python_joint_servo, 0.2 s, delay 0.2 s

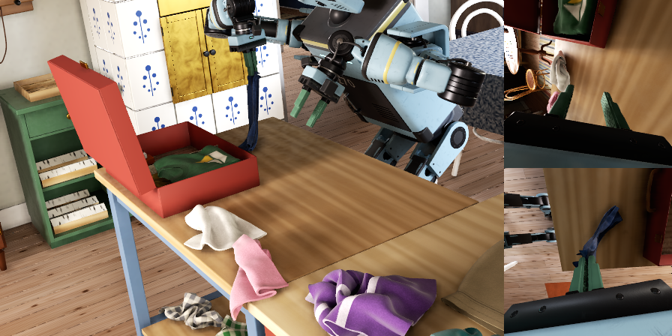R joints 140 34 -74 113 113 -102 -15, 422 -110 210, -2 10 -100, 99 15 0, 4. L joints 124 73 -66 128 72 -83 -37, 526 325 187, 65 -4 -76, -76 1 -65, 49. Torso joints 279. Base. Camera 1476 1839 791, -43 -82 -38, -86 50 -11
right.servo_j([2.437, 0.596, -1.285, 1.967, 1.973, -1.778, -0.259])
right.gripper.move(0.004)
left.servo_j([2.166, 1.269, -1.160, 2.231, 1.263, -1.442, -0.645])
left.gripper.move(0.049)
torso.move(0.279)
base.move(0.000, 0.000, 0.000)

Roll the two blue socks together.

right.servo_j([2.434, 0.597, -1.286, 1.969, 1.971, -1.776, -0.260])
right.gripper.move(0.002)
left.servo_j([2.068, 1.194, -1.137, 2.288, 0.871, -1.343, -0.767])
